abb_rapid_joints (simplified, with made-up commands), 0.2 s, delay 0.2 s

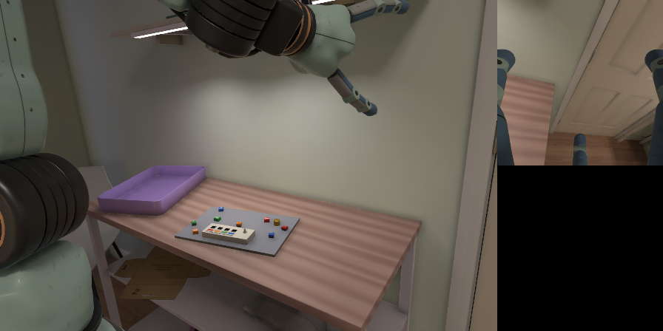R joints 62 -13 136 108 56 -25, 371 -274 475, 96 -17 -23, -20 -97 -16, 142, tips 0 -82 147, 71 41 147, -71 41 147. Torso joints 269. Base. Camera -143 -452 476, 75 59 -29, 60 -80 -7
MoveAbsJ [61.8,-13.2,135.6,107.9,55.8,-25.4], v10, fine, tool0;
g_MoveTo 142.1;
Set_thumb [0.0,-81.8,146.7];
Set_index [70.7,40.8,146.7];
Set_middle [-70.7,40.8,146.7];
Set_torso [268.8];
Set_base [0.0,0.0,0.0];

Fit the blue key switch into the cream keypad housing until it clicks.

MoveAbsJ [62.3,-13.4,135.8,107.6,56.3,-25.3], v30, fine, tool0;
Set_base [32.4,0.0,0.0];
